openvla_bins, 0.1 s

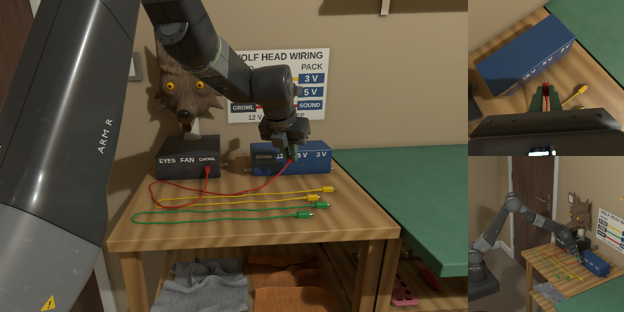R 147 -1 761, 29 65 70, 86 15 -49, 12. Camera 347, -3 -94 -34

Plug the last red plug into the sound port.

119 129 125 128 107 120 0
